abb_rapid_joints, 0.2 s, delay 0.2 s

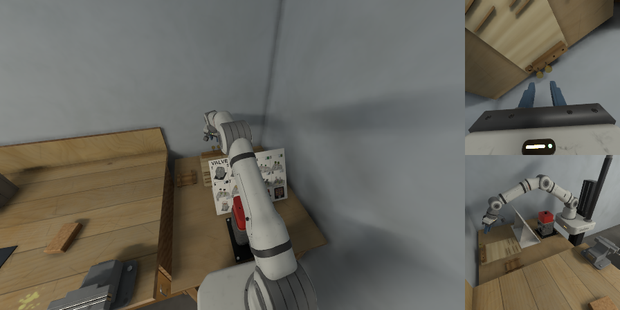R joints -6 54 57 -9 42 -138, 861 66 213, 45 -6 -89, 46 87 18, 31. Torso joints 523. Base. Camera 7 132 785, 75 -16 -64, -21 -98 0
MoveAbsJ [-6.4,54.4,57.4,-9.0,42.3,-137.8], vmax, fine, tool0;
g_MoveTo 30.5;
Set_torso [523.1];
Set_base [0.0,0.0,0.0];

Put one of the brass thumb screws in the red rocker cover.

MoveAbsJ [-6.7,67.5,45.7,-13.0,29.7,-158.7], vmax, fine, tool0;
Set_base [0.1,0.0,0.0];
